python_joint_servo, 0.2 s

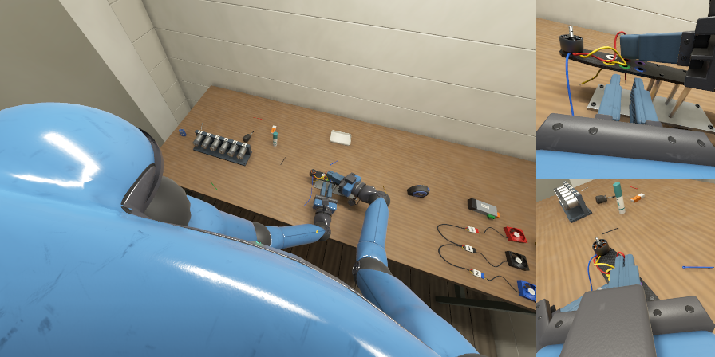R joints 1 19 60 76 -70 -95, 605 -23 917, 31 91 -28, 95 -33 -1, 1. L joints -48 15 47 -101 -62 -61, 564 -32 875, 98 21 -7, 21 -98 0, 17. Torso joints 746. Base. Camera 89 30 1654, 43 23 -87, 47 -88 0
right.servo_j([0.020, 0.326, 1.053, 1.331, -1.223, -1.663])
right.gripper.move(0.001)
left.servo_j([-0.834, 0.270, 0.821, -1.765, -1.078, -1.057])
left.gripper.move(0.017)
torso.move(0.746)
base.move(0.000, 0.000, 0.000)

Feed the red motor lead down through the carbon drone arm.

right.servo_j([0.020, 0.325, 1.054, 1.331, -1.223, -1.663])
right.gripper.move(0.000)
left.servo_j([-0.784, 0.324, 0.740, -1.805, -1.041, -1.019])
